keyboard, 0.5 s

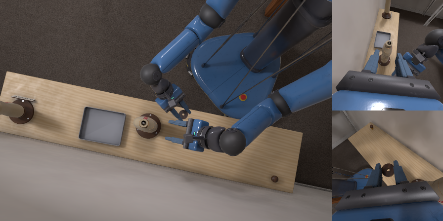R 67 1165 87, 53 63 -57, -73 0 -68, 32. L 21 1002 20, -75 64 15, 20 0 98, 44. Base. Camera 1389, 0 100 9, 100 0 0

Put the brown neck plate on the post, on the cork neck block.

R> a85 r83 s8 x15 L> d10 r10 s4
